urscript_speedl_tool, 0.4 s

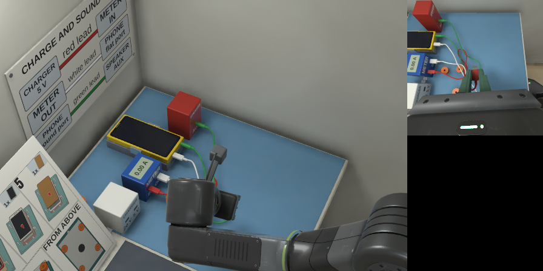R 27 968 691, 21 79 57, 94 -1 -34, 15. Camera 1089, 0 75 66, 100 0 0

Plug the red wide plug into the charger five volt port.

speedl(in_tool([-0.024, -0.115, -0.014, 0.75, -0.01, -1.02]), a=5)
rq_move(236)
